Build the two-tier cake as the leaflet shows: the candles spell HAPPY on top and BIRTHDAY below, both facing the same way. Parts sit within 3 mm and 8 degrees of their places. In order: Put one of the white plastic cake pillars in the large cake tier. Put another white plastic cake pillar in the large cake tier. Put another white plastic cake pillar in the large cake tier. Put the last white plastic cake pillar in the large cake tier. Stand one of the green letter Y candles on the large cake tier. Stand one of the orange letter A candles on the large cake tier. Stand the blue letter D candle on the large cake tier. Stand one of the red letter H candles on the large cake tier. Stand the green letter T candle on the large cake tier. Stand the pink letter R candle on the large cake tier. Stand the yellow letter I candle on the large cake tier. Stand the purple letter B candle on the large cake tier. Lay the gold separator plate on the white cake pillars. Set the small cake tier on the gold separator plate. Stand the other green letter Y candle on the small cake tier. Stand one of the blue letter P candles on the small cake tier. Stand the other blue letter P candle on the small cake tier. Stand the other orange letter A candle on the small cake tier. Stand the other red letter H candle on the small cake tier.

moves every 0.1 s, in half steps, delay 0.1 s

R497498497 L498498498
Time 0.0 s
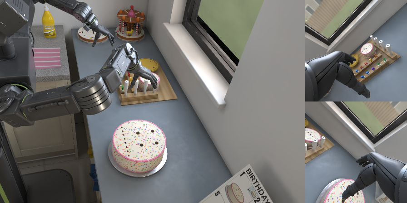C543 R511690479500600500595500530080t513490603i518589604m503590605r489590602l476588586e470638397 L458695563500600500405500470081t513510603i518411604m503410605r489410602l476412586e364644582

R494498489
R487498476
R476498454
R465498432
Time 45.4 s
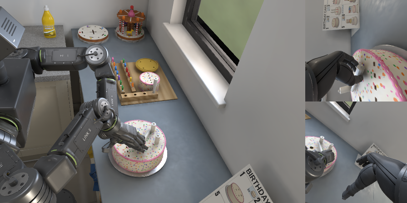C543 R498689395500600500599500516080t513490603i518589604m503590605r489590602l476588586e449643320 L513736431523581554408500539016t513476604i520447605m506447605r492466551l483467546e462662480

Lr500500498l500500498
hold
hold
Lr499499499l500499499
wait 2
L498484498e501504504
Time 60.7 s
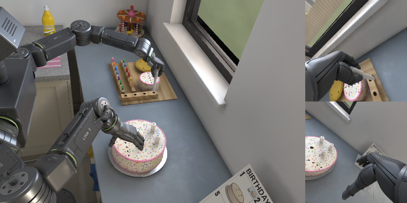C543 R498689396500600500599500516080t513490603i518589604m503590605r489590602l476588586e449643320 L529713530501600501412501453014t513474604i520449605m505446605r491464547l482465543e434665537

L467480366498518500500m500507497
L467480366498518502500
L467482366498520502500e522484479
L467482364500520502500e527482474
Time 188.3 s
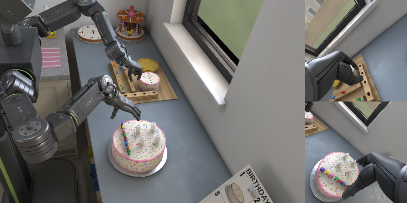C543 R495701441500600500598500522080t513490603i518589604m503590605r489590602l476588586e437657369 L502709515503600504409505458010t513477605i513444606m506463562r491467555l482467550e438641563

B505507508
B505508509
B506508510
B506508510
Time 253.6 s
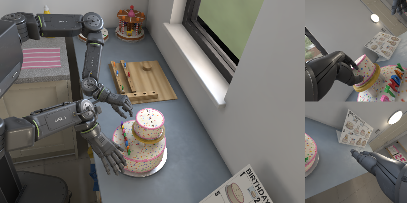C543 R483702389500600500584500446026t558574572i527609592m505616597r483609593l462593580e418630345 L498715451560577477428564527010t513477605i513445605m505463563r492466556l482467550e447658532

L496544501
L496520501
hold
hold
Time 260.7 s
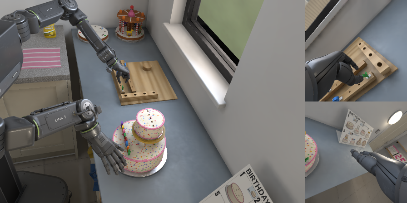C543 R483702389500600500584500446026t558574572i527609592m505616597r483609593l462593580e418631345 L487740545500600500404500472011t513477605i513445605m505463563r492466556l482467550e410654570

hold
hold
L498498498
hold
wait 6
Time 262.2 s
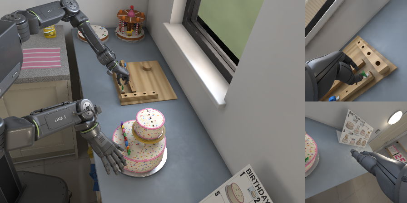C543 R483702389500600500584500446026t558574572i527609592m505616597r483609593l462593580e418631345 L487746545500600500404500471005t513473604i513448605m505464562r491466555l482467550e414656568

L498526498t499497500i500503500m500500501r501500500l500499500
L498510498t500498501i500501501m500500501
Lt500498501i500501501r500500501l500500501
Lt500497501i500503501
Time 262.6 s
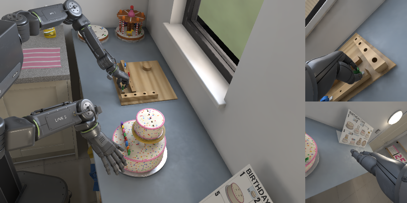C543 R483702389500600500584500446026t558574572i527609592m505616597r483609593l462593580e418631345 L487751545500600500405500470001t513471604i513450605m505464562r492466555l482467550e415658567

Lt500495500i501504500
Lt500498500i501506500
Lt501495498i501505498
Lt501493497i501507497m500500497r500500498l500500498
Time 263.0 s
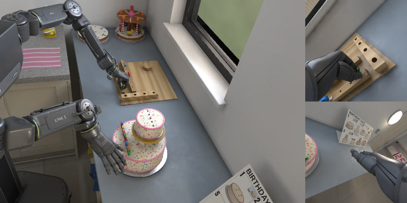C543 R482702389500600500584500446026t558574572i527609592m505616597r483609593l462593580e418631345 L488751545500600500405500470000t513469605i514452606m505464562r492466555l482467550e415658567

Lt501492497i501505497
Lt501490498i501508498r500500497
Lt500491498m500500497l501500498
Lr500500498
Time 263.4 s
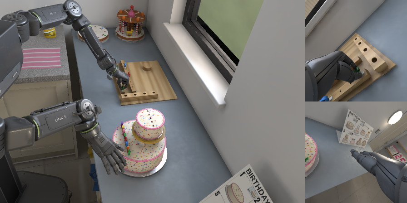C543 R483702389500600500584500446026t558574572i527609592m505616597r483609593l462593580e418631345 L488751545500600500405500470000t513468605i514452606m505463560r492466553l482467548e415658567

hold
Lm500500498r500499498l500500498
hold
L498490498
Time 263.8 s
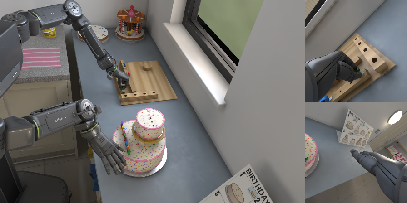C543 R483702389500600500584500446026t558574572i527609592m505616597r483609593l462593580e418631345 L488751545500600500405500470000t513468605i513452606m505463556r492466550l482467546e415658567

L498474498
L498450498
L497428495
L502408483
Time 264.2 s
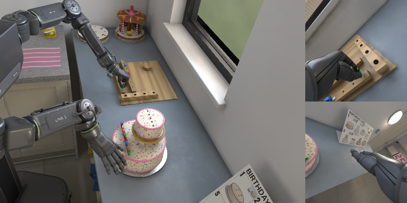C543 R483702389500600500584500446026t558574572i527609592m505616597r483609593l462593580e418631345 L488744545500600500405500470000t512468605i513452606m505463556r492465550l482467545e412655569

L508392463
L519392439
L526404413
L534420392
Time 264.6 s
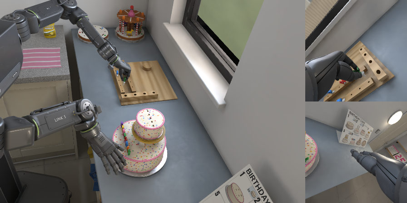C543 R482702389500600500584500446026t558574572i527609592m505616597r483609593l462593580e418631345 L490728537500600500405500470000t512468605i513452606m505463556r492465550l482467545e411652570

L538434381502500498500t502492497r500499499l500499500e579478456
L540442375e588474442
L540444373e587474438
L540444373500502498500e585476430
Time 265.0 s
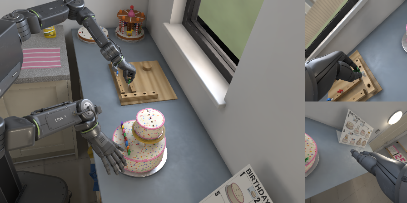C543 R483702389500600500584500446026t558574572i527609592m505616597r483609593l462593580e418631345 L497718517501600501405501470000t513468605i513452606m505463556r492465549l482466545e424648562

L538444373e585476420
L538446373e578474418
L538446373e576474408
L540446373500500498500
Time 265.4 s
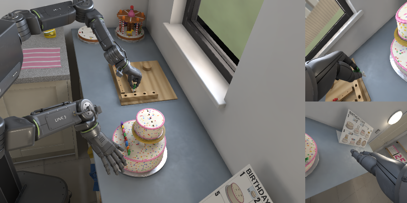C543 R483702389500600500584500446026t558574572i527609592m505616597r483609593l462593580e418631345 L504709496501600500404501471000t513468605i513452606m505463556r492465549l482466545e437644549

L540444373e565468394
L540446373500502498500e558458387
L538446373e550450379
L538446375e542454372
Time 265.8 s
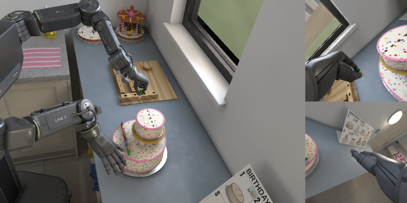C543 R483702389500600500584500446026t558574572i527609592m505616597r483609593l462593580e418631345 L511700475502600500404502471000t513468605i513452606m505463556r492465549l482466545e447637531

L538444375501500496500e534466372
L538444375e525472368
L538444375e515474362
L539456377e509494361
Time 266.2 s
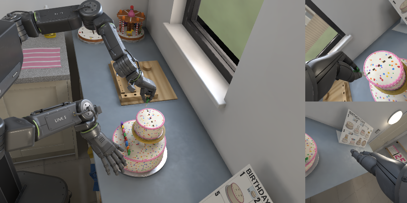C543 R483702389500600500584500446026t558574572i527609592m505616597r483609593l462593580e418631345 L518691455503600501404503471000t513468605i513452606m505463556r492465549l482466545e452631509

L538476381500502498500e503516362
L528506404
L518534439
L508544472
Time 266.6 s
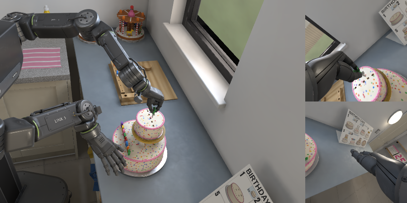C543 R482702388500600500584500446026t558574572i527609592m505616597r483609593l462593580e418631345 L524690437503600502404503472000t513468605i513452606m505463556r492465549l482466545e452635490

L503534493
L498518502
L497508505
hold
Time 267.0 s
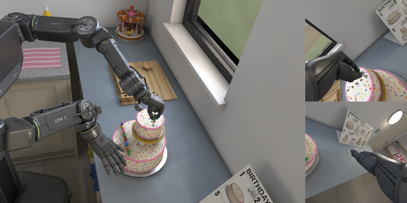C543 R483702389500600500584500446026t558574572i527609592m505616597r483609593l462593580e418631345 L524695436503600501404503472000t513468605i513452606m505463556r492465549l482466545e453638488

hold
hold
hold
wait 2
L497498505
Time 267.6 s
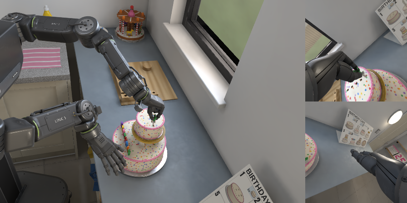C543 R482702388500600500584500446026t558574572i527609592m505616597r483609593l462593580e418631345 L524695436503600501404504472000t513468605i513452606m505463556r492465549l482466545e453638488

L495498507
hold
hold
hold
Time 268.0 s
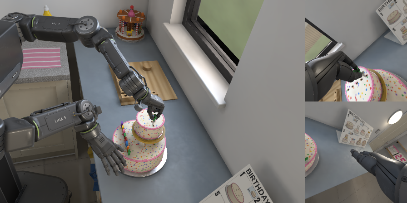C543 R482702388500600500584500446026t558574572i527609592m505616597r483609593l462593580e418631345 L524695437503600501404504472000t513468605i513452606m505463556r492465549l482466545e453638489

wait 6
L497500503501500494500
L497502503500500490500
L497504505501500485500
L497508505501500487500
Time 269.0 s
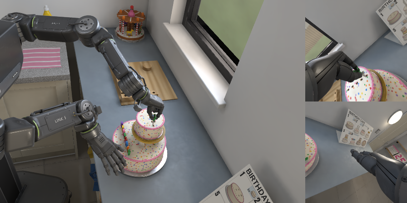C543 R482702388500600500584500446026t558574572i527609592m505616597r483609593l462593580e418631345 L524695437507600501404507472000t513468605i513452606m505463556r492465549l482466545e453637490

L497512505500500490500
L497516503
L497512503500500498500
hold
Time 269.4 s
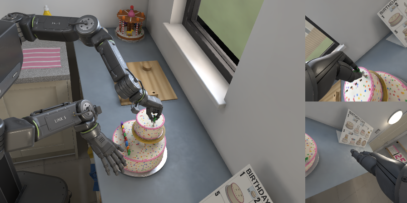C543 R482702388500600500584500446026t558574572i527609592m505616597r483609593l462593580e418631345 L524698437512599502405512472000t513468605i513452606m505463556r492465549l482466545e453638490

hold
hold
L497504503
L498512502
L498518502
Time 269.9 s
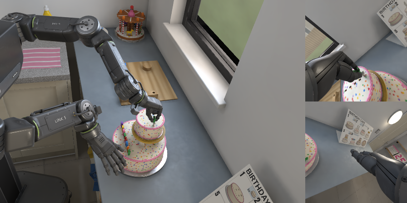C543 R482702388500600500584500446026t558574572i527609592m505616597r483609593l462593580e418631345 L524699437512599502405512472000t513468605i513452606m505463556r492465549l482466545e453639490

L498520502t501494499i501507498
L497516503t500498499i500502499
L497512503t500501500i500499500
Li500498500
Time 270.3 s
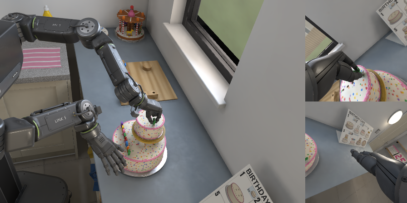C543 R483702388500600500584500446026t558574572i527609592m505616597r483609593l462593580e418631345 L524702437512599502405512472000t513469605i513452606m505463556r492465549l482466545e453640490

Lt500502500i500498500
Lt500502500i500498500
Lt500506500i499494500m500500501r500500501l500500501
Lt500506500i499493500m500500502r500502503
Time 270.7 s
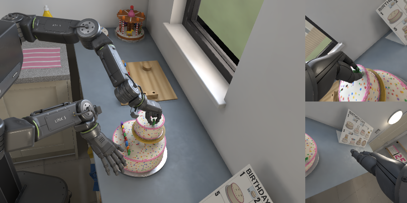C543 R482702388500600500584500446026t558574572i527609592m505616597r483609593l462593580e418631345 L524702437512599502405512472002t513471605i513450606m505463556r492465549l482466545e453641490

Li499495499m500499503r500501504l500500502
Li500498499m500499503r500501504
Lm500499503r500500503
Lm500500502l500501503
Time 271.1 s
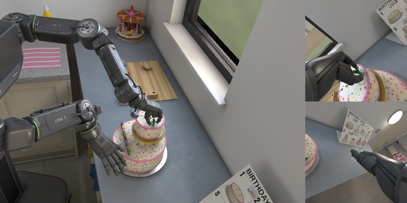C543 R482702388500600500584500446026t558574572i527609592m505616597r483609593l462593580e418631345 L524703437512599502405512472011t513476605i513444605m505462560r492466554l482466547e453641490

hold
L497488503m500500501r500500501e499492494
L497470505m500500501
L489458525
L479456556m500501501
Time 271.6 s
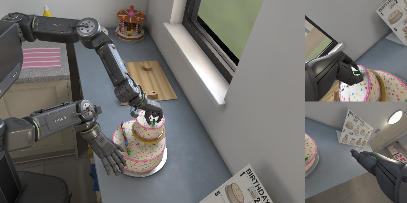C543 R483702388500600500584500446026t558574572i527609592m505616597r483609593l462593580e418630345 L524700437512599502405512472011t513477605i513444605m505463561r492466555l482467550e453638491

L468472591500500502500
L459498615e493472612
L455522631499498504500e487484621
L453534635e481488619
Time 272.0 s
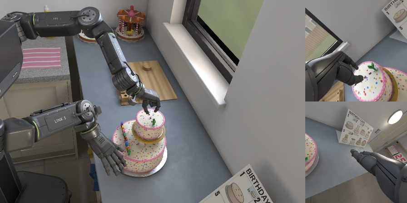C543 R482702388500600500584500446026t558574572i527609592m505616597r483609593l462593580e418631345 L520697451512599502405512472010t513477605i513444605m505464562r492466555l482467550e452632508

L453540635499498504500
L453542633499500506500
L451542633
L451542635e454530618
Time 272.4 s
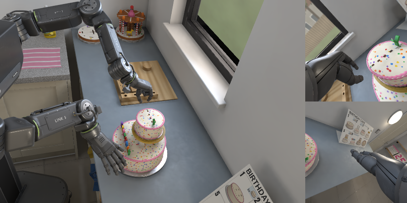C543 R483702389500600500584500446026t558574572i527609592m505616597r483609593l462593580e418631345 L513703473510600501405510472010t513477605i513444605m505464562r492466555l482467550e447633529

L451542635499500504500e447534614
L453544633499498504500e437544614
L453542633501498504500e428550610
L453542631501498504500
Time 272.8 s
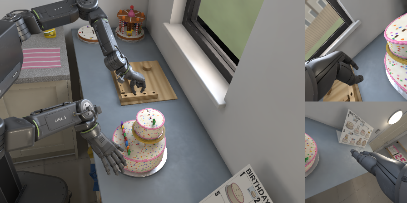C543 R482702389500600500584500446026t558574572i527609592m505616597r483609593l462593580e418631345 L505710495508600500404508471010t513477605i513444605m505464562r492466555l482467550e437639548

L453540631501500504500e414548594
L453542633501500504500
L453540633501500504500
L453540633
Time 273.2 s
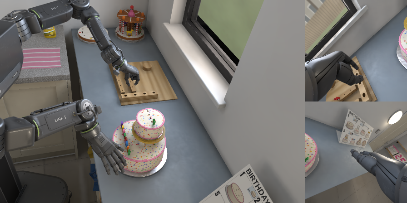C543 R483702389500600500584500446026t558574572i527609592m505616597r483609593l462593580e418631345 L498717517506600501404505471010t513477605i513444605m505464562r492466555l482467550e422646563

L453542631499498504500
L455542631
L455540631
L453540631500500502500
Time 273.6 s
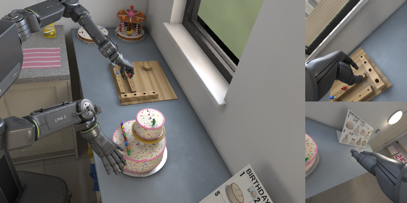C543 R482702389500600500584500446026t558574572i527609592m505616597r483609593l462593580e418631345 L491724539504600500404503471010t513477605i513444605m505464562r492466555l482467550e407650572

L453540631501500504500
L453540631
L455540631
L456538628500498502500
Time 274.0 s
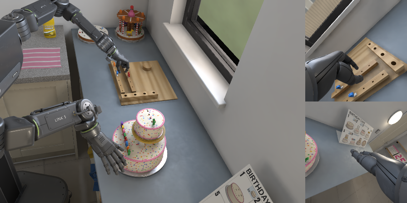C543 R482702389500600500584500446026t558574572i527609592m505616597r483609593l462593580e418631345 L484731561502600500404502471010t513477605i513444605m505464562r492466555l482467550e395653575

L461538611
L469538584500498502500
L480532551
L489524525
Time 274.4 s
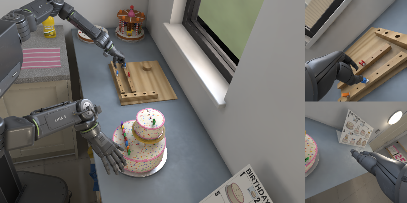C543 R482702389500600500584500446026t558574572i527609592m505616597r483609593l462593580e418631345 L478738578500600499405500470010t513477605i513444605m505464562r492466555l482467550e392654576

L494512510
L496506501
hold
hold
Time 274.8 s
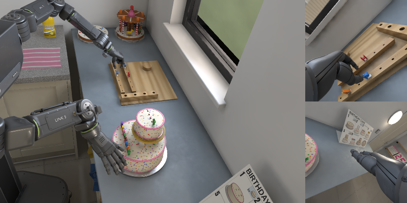C543 R483702389500600500584500446026t558574572i527609592m505616597r483609593l462593580e418631345 L477741581500600500405500470010t513477605i513444605m505464562r492466555l482467550e393654576

hold
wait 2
L499496496
L499496494
L499496494
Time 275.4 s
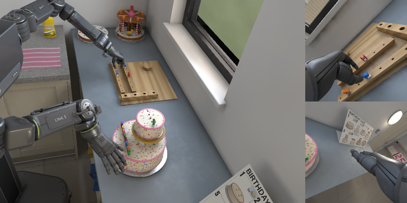C543 R483702389500600500584500446026t558574572i527609592m505616597r483609593l462593580e418631345 L477741580500600500405500470010t513477605i513444605m505464562r492466555l482467550e393654576

hold
hold
L497498497
hold
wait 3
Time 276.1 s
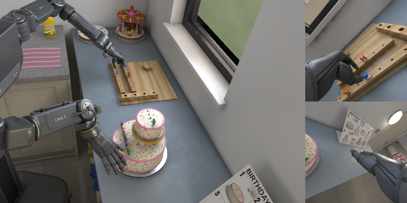C543 R483702389500600500584500446026t558574572i527609592m505616597r483609593l462593580e418631345 L477741580500600500405500470010t513477605i513444605m505464562r492466555l482467550e393654576

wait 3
L495514497500502500500t500498499
L493532497500504500500t500493498i500505499m500500499r500500499l501500499
L493546497t500498500i500502500m500500501r499500500l501500500
L495552497t500498500i500502500m499500500
L497540497t500497499i500503499m500500498r500500498l500500499
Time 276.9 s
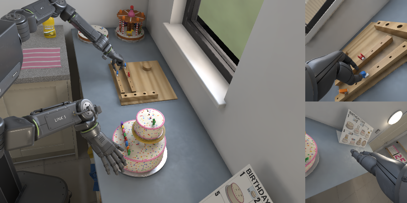C543 R482702389500600500584500446026t558574572i527609592m505616597r483609593l462593580e418631345 L477746580500600500404500472005t513473604i513447605m505464562r492466555l482467550e397655575

L497526497t500497500i500503500m500499500r500500501l500500501
Li500503500m500500501r500500501
Lt500499501i500502501r500500501
Lt500497501i500503501
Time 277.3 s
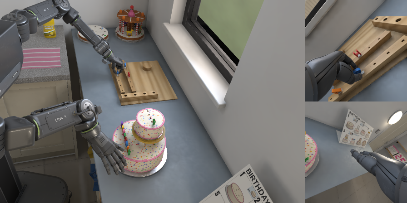C543 R483702389500600500584500446026t558574572i527609592m505616597r483609593l462593580e418631345 L477751580500600500404500472002t513471604i513449605m505463562r491466556l482467550e400655574

Lt500496500i501504500
Lt500495500i501506500
Lt500497499i500504499
Lt501493497i501508497m500500498r500500498l500500498
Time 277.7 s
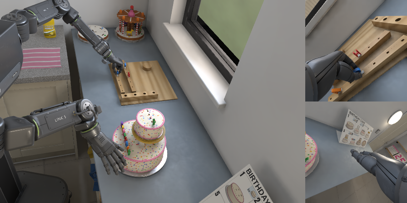C543 R483702389500600500584500446026t558574572i527609592m505616597r483609593l462593580e418631345 L477751580500600500404500472000t513469605i513451606m505464563r492466556l482467550e400655574

Lt501493497i501507497m500500497
Lt501491498i501508498r500500497
Lm500500497l501500498
hold
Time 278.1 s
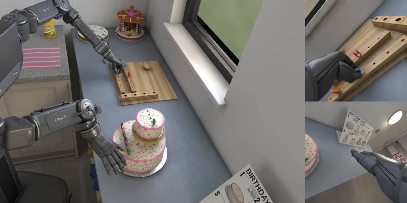C543 R483702389500600500584500446026t558574572i527609592m505616597r483609593l462593580e418631345 L477751580500600500404500472000t513468605i513452606m505464560r492466553l482467549e400655574

Lm500500497r500500498l501500498
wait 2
Lm500499498r500499498l500499499
L498496498
L498482498
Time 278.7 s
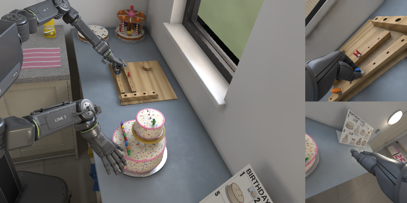C543 R483702389500600500584500446026t558574572i527609592m505616597r483609593l462593580e418631345 L477751580500600500404500472000t513468605i513452606m505463556r492466550l482466546e399655574

L498462498
L499438494
L501418485
L510410459500502500500
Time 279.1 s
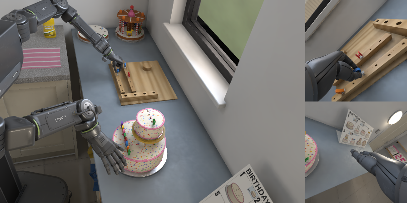C543 R483702389500600500584500446026t558574572i527609592m505616597r483609593l462593580e418631345 L477744579500600500404500471000t513468605i513452606m505462555r492465550l482466546e394654576

L520410430
L532424401
L538438383
L542448372
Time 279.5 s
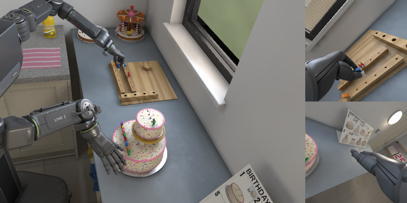C543 R482702389500600500584500446026t558574572i527609592m505616597r483609593l462593580e418631345 L481731568500600500404500472000t513468605i513452606m505462555r492465550l482466546e393653576

L540452371502500498500
L539454369
L539454369
L539454369
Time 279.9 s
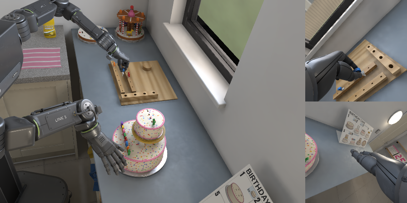C543 R483702389500600500584500446026t558574572i527609592m505616597r483609593l462593580e418631345 L488723547501600501404501472000t513468605i513452606m505462555r492465550l482466546e404652573

L542454370500502498500
L542454370
L541456368
L541454368
